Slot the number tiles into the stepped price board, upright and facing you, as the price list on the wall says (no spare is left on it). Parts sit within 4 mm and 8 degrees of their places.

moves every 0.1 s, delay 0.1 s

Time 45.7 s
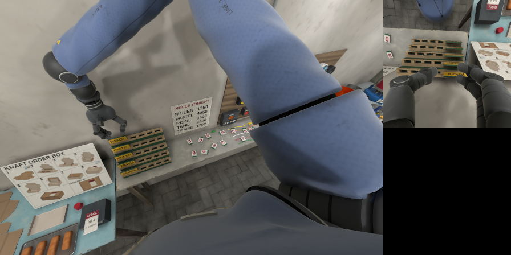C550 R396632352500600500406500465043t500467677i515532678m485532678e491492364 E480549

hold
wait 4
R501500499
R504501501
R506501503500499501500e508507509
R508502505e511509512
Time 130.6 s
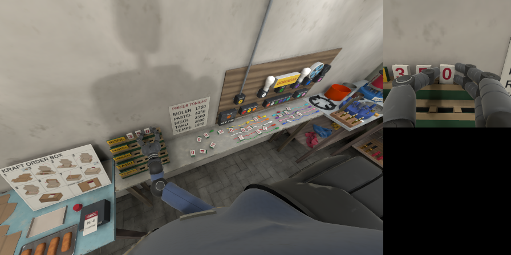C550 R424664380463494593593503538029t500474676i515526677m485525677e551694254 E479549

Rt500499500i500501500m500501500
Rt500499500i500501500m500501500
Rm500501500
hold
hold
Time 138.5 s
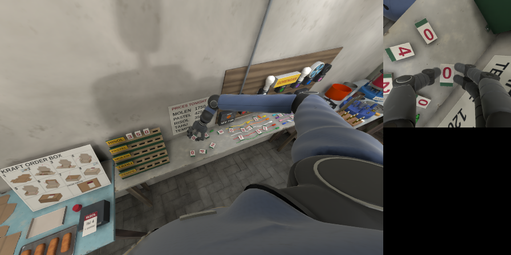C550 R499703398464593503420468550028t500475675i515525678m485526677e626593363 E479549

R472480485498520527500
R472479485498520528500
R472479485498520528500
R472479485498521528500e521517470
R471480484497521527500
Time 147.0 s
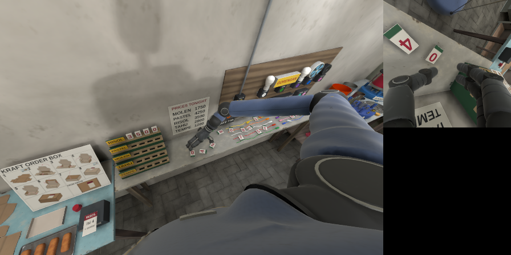C550 R499699374449584480444450434042t500467676i515531678m485531678e637586356 E479549

R519510501515476481500
R519511501514476481500
R519511501514477482500e466494524
R517511501512480484500e471496520
R514510501510483486500
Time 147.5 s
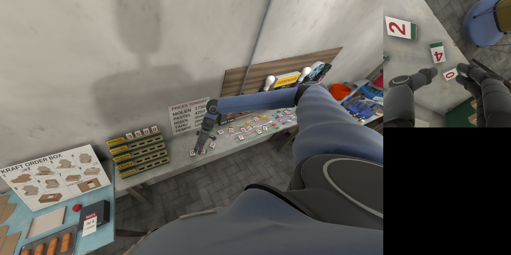C550 R511706375485598490469486406042t500467676i515531678m485531678e623583368 E479549

R509509500507488490500
R504506500504493494500
R501504500
R500502499
R499500499501500500500
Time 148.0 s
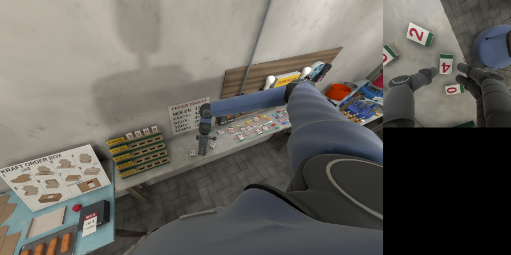C550 R517711376500600499486499401042t500467676i515531678m485531678e615584372 E479549

hold
hold
hold
hold
R500502500
R501505501500501499500
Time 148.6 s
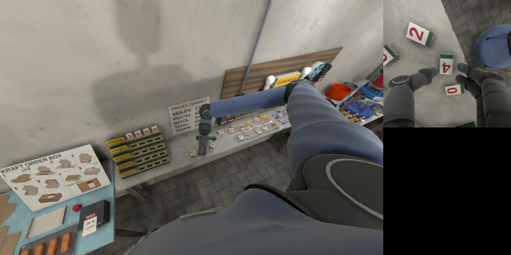C550 R516711376500600500486500401042t500467676i515531678m485531678e615584372 E479549

R501509500
R500511499t500502500i500498500m500498500
R499509499t500503500
R499506499t500502501
R500503499t500504499i500497500m500497500
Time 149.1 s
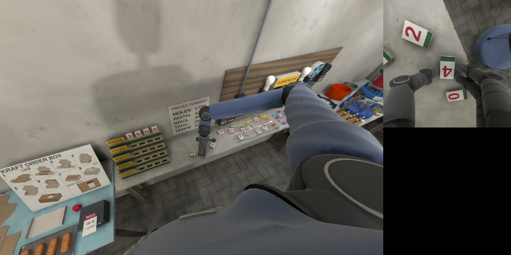C550 R517716377501600500485500401038t500469676i515530677m485530678e614587372 E479549

Rt500499500i500501500m500501500
R500501498t500506499i500496500m500496500
Rt500511497i500493498m500492498
Rt500515495i500489497m500489497
Rt500513496m500490497
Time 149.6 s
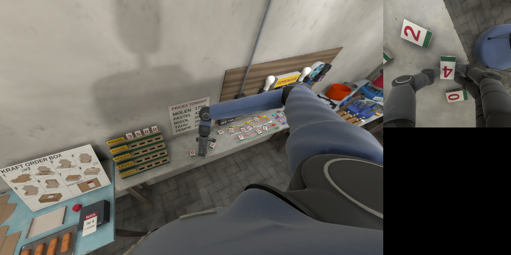C550 R517717377500600500485500401030t500474675i515527677m485527677e614587372 E479549

Ri500490498m500489498
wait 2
Rt500512496i500490497
hold
R500499499
R500496499
R499492499501500501500
R496487498500500502500
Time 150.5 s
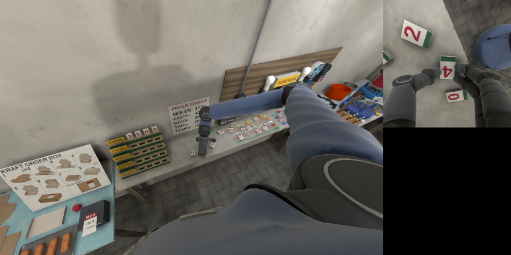C550 R517716377500600500485500401028t500475675i515526677m485526677e614587372 E479549

R488482494500499504500
R477479490500499508500
R466479486500498513500e513497493
R457481482499497518500e517501489
R451481480500497522500e521505485
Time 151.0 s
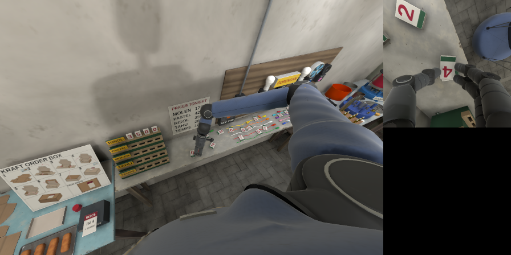C550 R505707372485599499488498401028t500475675i515526677m485526678e618585370 E479549

R449482479501498524500
R449482479503498526500
R448482479504498528500
R448483478505499529500
R448483479507501531500e521530472
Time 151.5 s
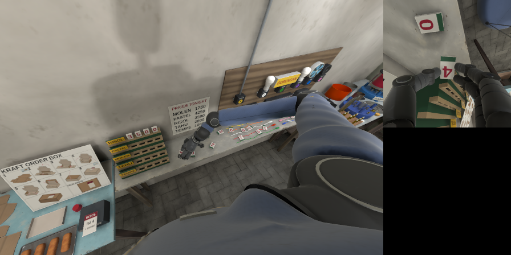C550 R477698362445583501493497400028t500475675i515526677m485526678e627592363 E479549

R451484481509503531500e515536472
R455484483509504530500e509542472
R458485483510506529500e501549472
R461487485510509528500e492555472
R464488486510512526500e484562471
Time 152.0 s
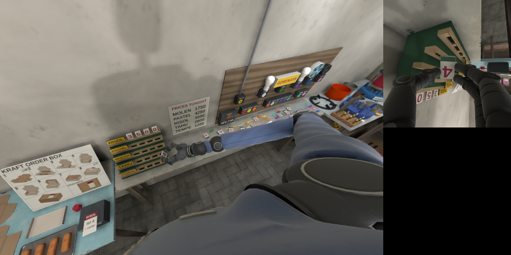C550 R451689353412545515486507401028t500475675i515526677m485526678e630612351 E479549

R464488487510515524500e474569468
R464487488509517523500
R466487490508519520500
R468487491506520517500
R470488493505521515500
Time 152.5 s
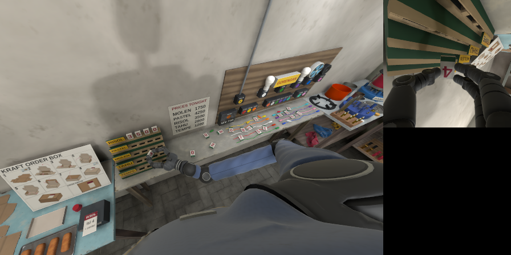C550 R433682349410506544457510410028t500475675i515526677m485526678e615646335 E479549

R472488496503521512500e441559456
R473488498501521510500e438552457
R473488499500521509500e434545459
R473488502499521507500e430537464
R472487504498520506500e428532465
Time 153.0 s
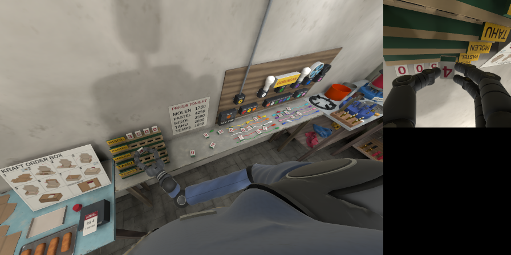C550 R419675349432489572427501431028t500475675i515526677m485526678e585675314 E479549

R472488507497520505500e428529459
R473490511495520504500e429525453
R474492515495518503500e432516458
R479496515496512502500e450510465
R486499513497507501500e471507471
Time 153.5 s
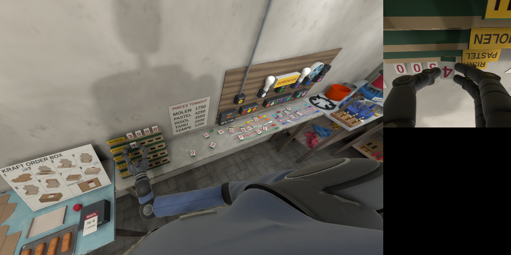C550 R407670356459490591410492458028t500475675i515526677m485526678e549688295 E479549

R494501508e487506477
R497501505500501500500m500489496e495504485
Re499502493
hold
hold
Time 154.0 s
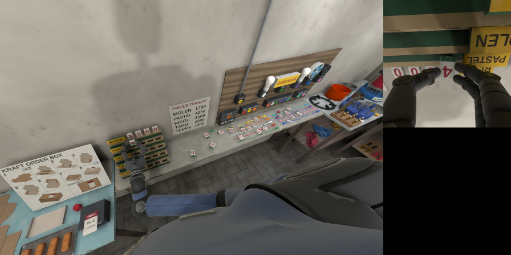C550 R404671360463491592408490462028t500474675i515525677m485525677e542690284 E479549

hold
hold
R499499499
R500501500e501502492
R500503501e501503486
R500503500e500503485
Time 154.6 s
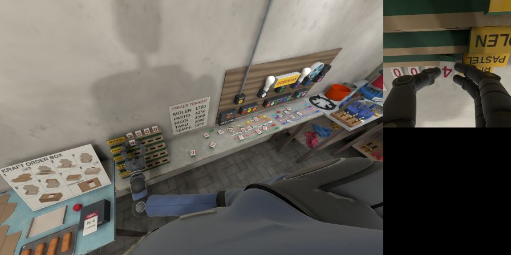C550 R404671360463491592408490462028t500474675i515525677m485525677e542691283 E479549

R500503499e500502489
R499503499
R499502498
R499501499
R499502499
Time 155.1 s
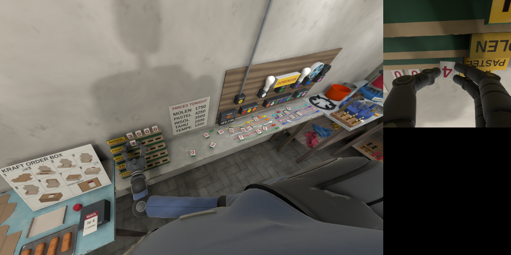C550 R404673361463491592408490462028t500474675i515525677m485525677e542692278 E479549

R499504499
R499505499
R499504499
R499503499t500507498i500496499m500495499
Rt500499500i500499500m500499500
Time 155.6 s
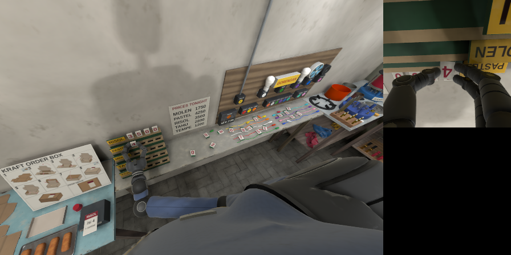C550 R404675361463491592408490462028t500474675i515525677m485525677e542692278 E479549

Ri500501500m500501500
Rt500499500
hold
hold
R500499497i500501500
R501499493
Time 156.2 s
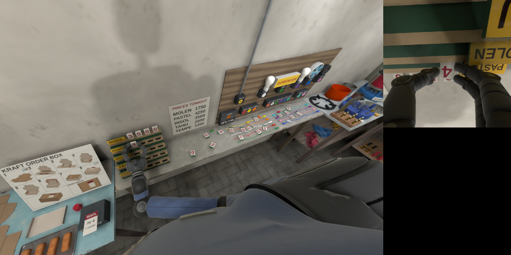C550 R404675361463491592408490462031t500472676i515525676m485526677e542692278 E479549

R502498488500499501500t500501499i500501500
R501497483499497502500t500497500i500504500m500504500
R496497479498491505500t500496501i500505501m500505501
R489496476497485508500t500495501e527497514
R483493480495479510500i500503501e535493530
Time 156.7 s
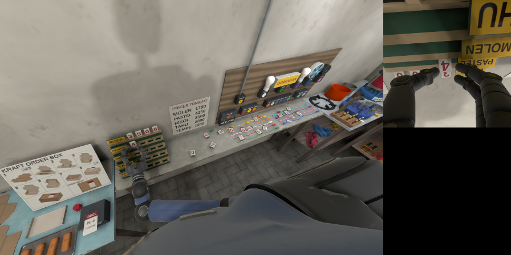C550 R404675354458491590411486457036t500470676i515529677m485529677e547692276 E479549

R480490485493474511500
R487491493489472510500m500501500
R498494497486472508500
R514498501484474505500e567473550
R527503503484477501500
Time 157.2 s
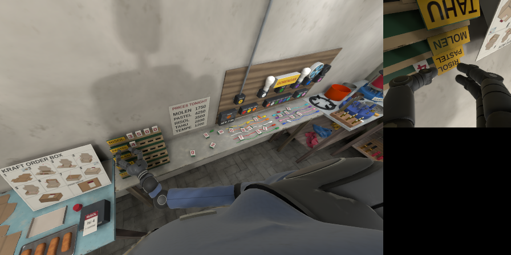C550 R397672347425494566440462429042t500467676i515531678m485531678e569686296 E479549

R536507503483481498500
R541509504481483496500
R544511503480484494500
R547513502479486491500e563442545
R549515500477487489500e557437544
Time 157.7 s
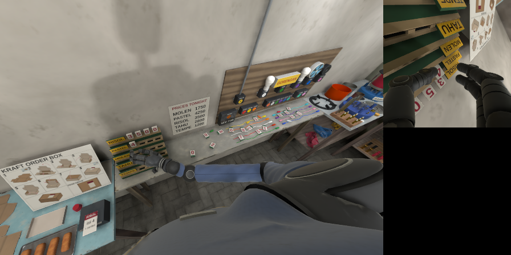C550 R415676348408514538462439430042t500467676i515531678m485532678e603666317 E479549

R550518500476488486500
R549520500474488483500
R548522502474491481500
R548524506475494479500
R548524512476497476500
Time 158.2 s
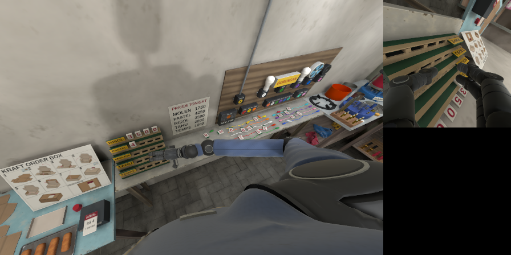C550 R440688347412547507455423454042t500467676i515531678m485532678e625637336 E479549

R548522519477499474500
R548520528479503473500e491464536
R547517534482506473500
R546513538485508474500
R546509539489510475500
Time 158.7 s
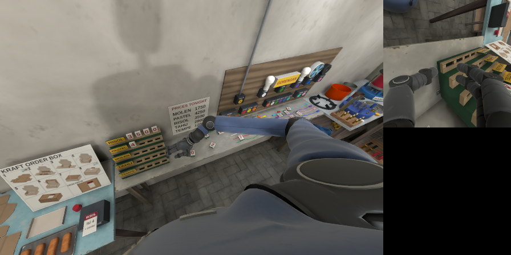C550 R467700358439578485424437485042t500467676i515531678m485532678e624619351 E479549

R548506537492511477500
R550504534495513478500
R553503529498514480500e501479510
R556503524500514481500
R558502521502514483500
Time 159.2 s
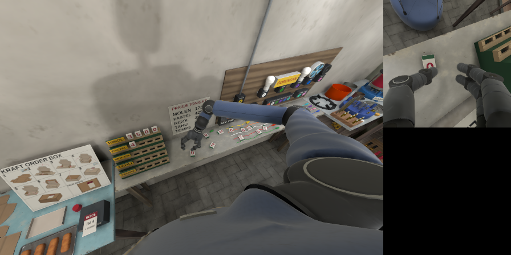C550 R494705377468593484405469511042t500467676i515531678m485532678e622609359 E479549

R558502518504514485500
R558502517505515486500
R557503516505515486500
R552504514504513488500e515482496
R543505512504511491500e512475501
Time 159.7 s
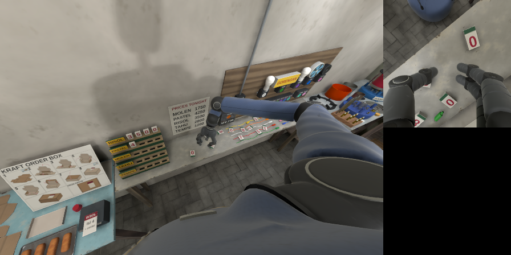C550 R525708387490599495407492536042t500467676i515531678m485532678e631601356 E479549

R529505509503508493500e507480503
R516505504501504496500e503492501
R507503501501502498500
R502502500
hold
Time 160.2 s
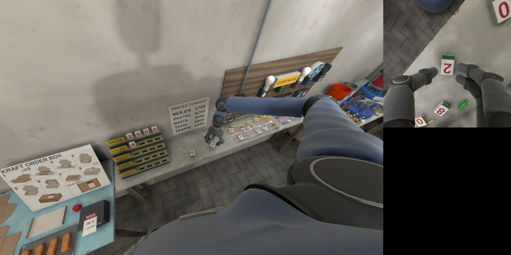C550 R539711392500600500412500547042t500467676i515531678m485532678e635593356 E479549

hold
hold
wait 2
R499503499500501500500
R499508499
R499510499500501500500
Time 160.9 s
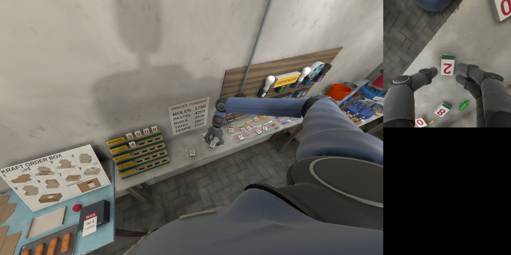C550 R539712392500600500412500548042t500467676i515531678m485532678e634594356 E479549

R500509499
R500508498t500504499i500498499m500497499
R500506498t500502500i500498500m500498500
R499502499t500505499i500496499m500496499
Rt500510498i500493499m500492499
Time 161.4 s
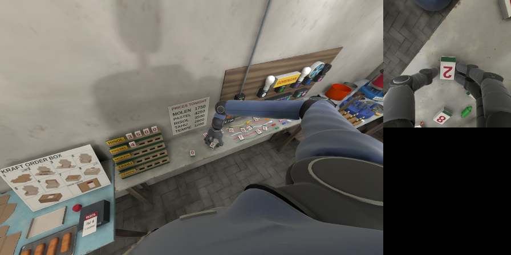C550 R539717392500600500412500548038t500469676i515530677m485530677e634596356 E479549

Rt500515496i500489498m500488498
Rt500513496i500490498m500490498
R500500498t500512497i500490498m500489498
Rt500512496i500490497
hold
Rt500513496i500489497m500489497
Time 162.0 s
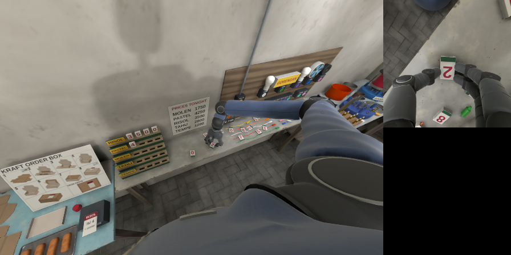C550 R539717392500600500412500548028t500475675i515526677m485526677e634596356 E479549

hold
R500499498
R500496499
R499491498
R496486497501499501500
R489480493503496503500
R480474487505493506500
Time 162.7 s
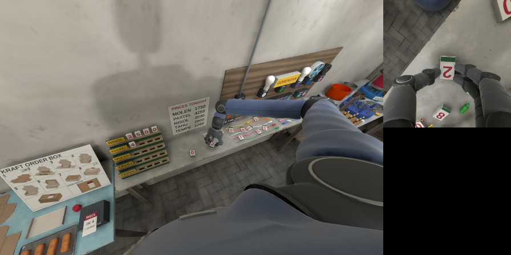C550 R538713391499600501412498547028t500474676i515525677m485525677e634595355 E479549

R469470481508490509500
R460469476511487511500
R455469473514485513500e518494486
R452470472516484515500e518496483
R451471472517484515500e519500481
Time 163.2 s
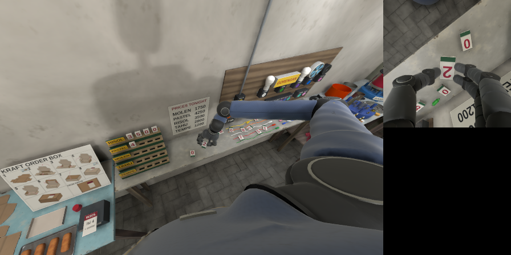C550 R518698381478596518406475524028t500474676i515525677m485525677e640592351 E479549

R451472472519484515500e519504479
R451473474520484515500
R453475476520486514500
R455477479520488513500
R459480481519490512500
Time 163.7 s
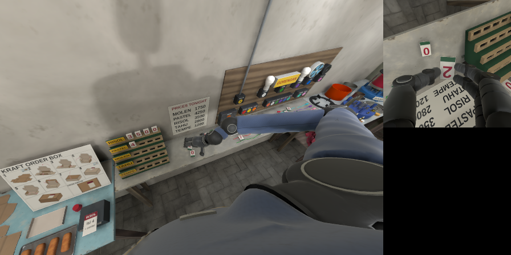C550 R492684368449578537414451485028t500474676i515525677m485525677e646597344 E479549

R462483484519491510500
R464484486519493509500
R466487488519495508500e489546480
R468489490519497507500e483551479
R469490490520498506500e477556477
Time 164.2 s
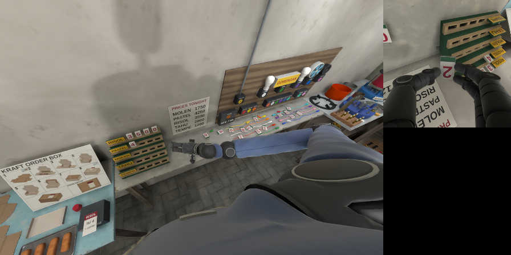C550 R472675361433555551425449457028t500474676i515525677m485525677e643616335 E479549

R468491491520500505500e468562475
R466493491520503503500e458566476
R465494491520505503500e451566474
R466494492519506502500e448564470
R467496495517508500500
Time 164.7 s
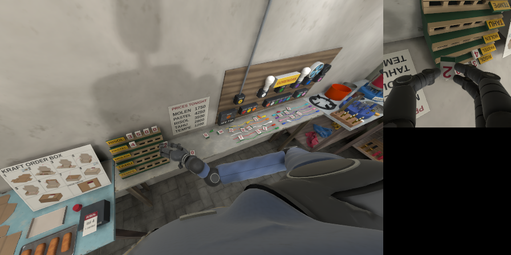C550 R455670357431531566428461443028t500474676i515525677m485525677e625647325 E479549

R467497497516509499500
R467498498515509499500
R467499499515510498500
R464500500514511497500e434537473
R461500502513512497500e430531476
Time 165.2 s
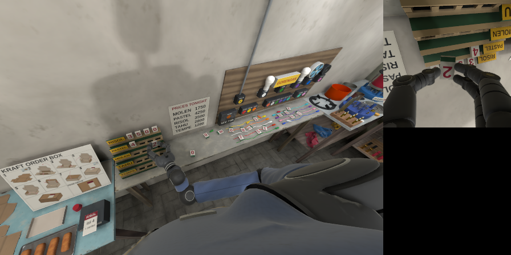C550 R439668357442512581419478446028t500474676i515525677m485525677e596674309 E479549

R459500503513512496500e430526475
R459501507512512496500e433525464
R460503510510511496500e437523454
R470504511507508497500e454517458
R482504509504504498500e474510470
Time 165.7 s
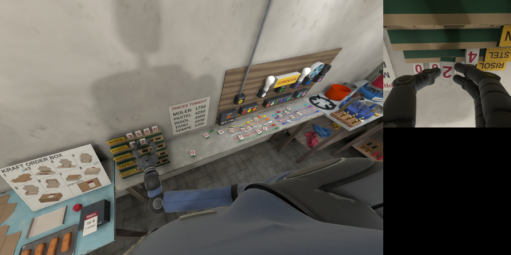C550 R419669362460498592409493460028t500474676i515525677m485525677e561688292 E479549

R492503507e489504485
R496501505
R498501502500500500500
hold
hold
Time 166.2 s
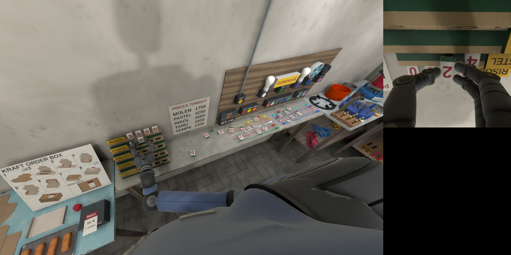C550 R416670365462496593408495462028t500474676i515525677m485525677e554690284 E479549

hold
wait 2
R499500499
R499502499
R499503499501501499500
R499503499
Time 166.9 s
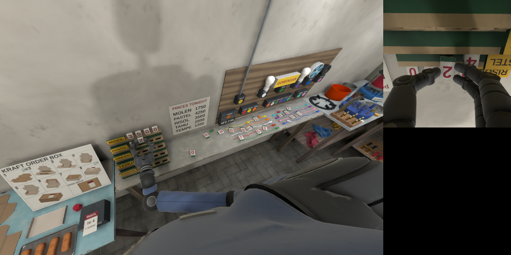C550 R416671365462496593408495462028t500474676i515525677m485525677e554691284 E479549

R499503499500500500500
R499502499
R499501498
R499501498
R500503499
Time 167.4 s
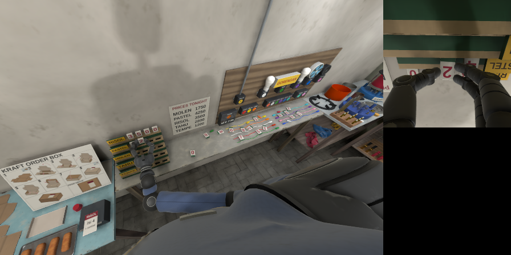C550 R416673366463496593407495463028t500474676i515525677m485525677e553691283 E479549

R500504499
R499504499
R499504498
R499503498t500507498i500495499m500495499
Rt500501500i500500501m500499500
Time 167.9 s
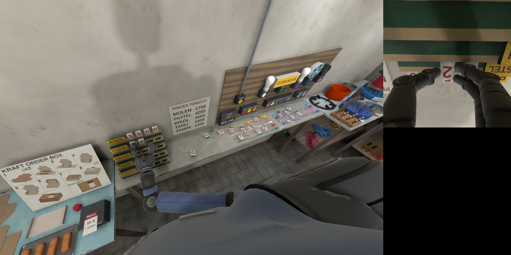C550 R416675366463496593407495463028t500474676i515525677m485525677e554691283 E479549

Rt500499500i500502500m500501500
Rt500499500m500501500
hold
hold
hold
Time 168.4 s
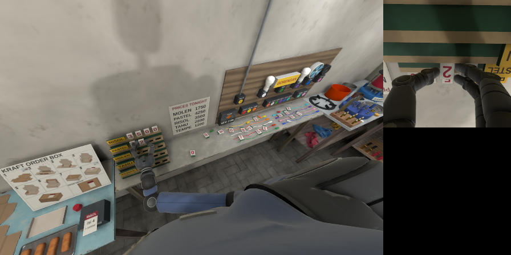C550 R416676365463496593407495463032t500472676i515526677m485527678e554691283 E479549

R500499499
Rt500500499i500501500
hold
Rt500501499
Ri500501500
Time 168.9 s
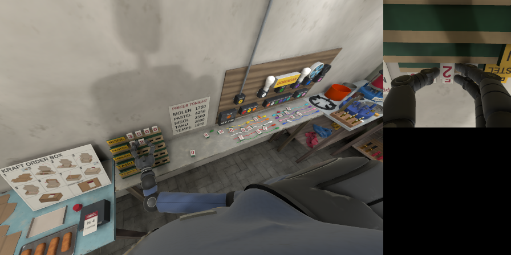C550 R416676366463496593407495463032t500472675i515527677m485527678e554691283 E479549

R500499497
R501498494
R505498491
R510498489t500497501i500503500m500503500
R522500491498498499500t500495501m500504500e526498501
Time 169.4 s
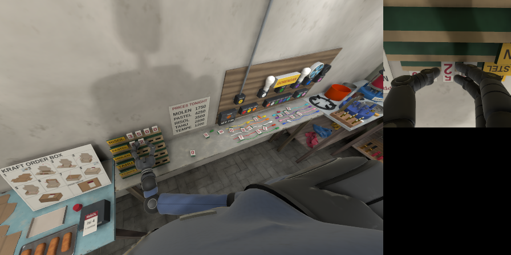C550 R418676363463496593407495463032t500473675i515528677m485527678e555691281 E479549

R534501495496497498500i500503501m500504500e542495506
R547504503494496497500t500497501e558490511
R556506510493496497500e569484515
R559507514493496497500t500499500i500501500m500501500e573478519
R557507516493496496500t500499500e573474516
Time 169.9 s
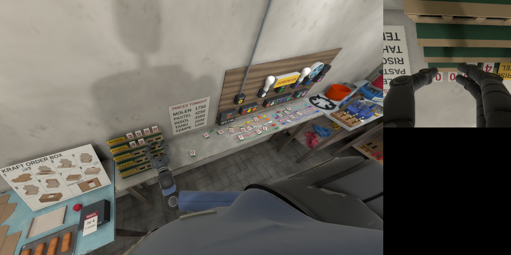C550 R440678365457507590410495457041t500467677i515531678m485531678e579687285 E479549

R556508517492496496500e571471511
R555508516492496496500e570465514
R554507515492497495500e568459521
R553507516492497495500e564454524
R552508516492497495500e562450523
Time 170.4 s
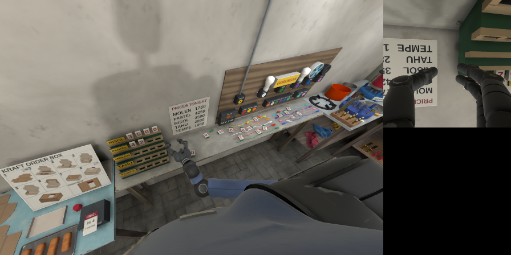C550 R469683373452524585412496452042t500467677i515532678m485532678e615671293 E479549

R553508516492498494500e560444523
R554507516492499494500e557438524
R555507517492499493500
R555508517491499493500
R556507517491500493500
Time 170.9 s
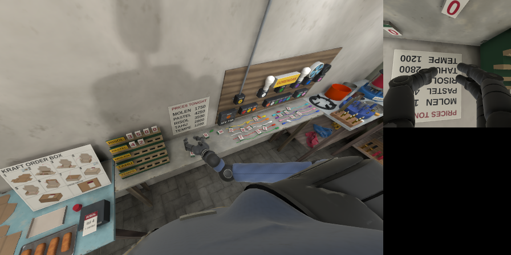C550 R498688383454541579413498450042t500467677i515532678m485532678e645641305 E479549

R556507517491500493500
R557507518490500493500
R558507518489500493500
R559507518489501492500
R559507518489501492500
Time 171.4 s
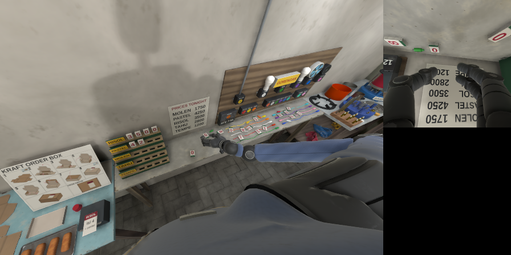C550 R529694392461559571413500451042t500467677i515532678m485532678e665605312 E479549

R559508518488501492500
R560507518488502493500
R559507519487502493500
R558507519487501492500
R558506520486501492500
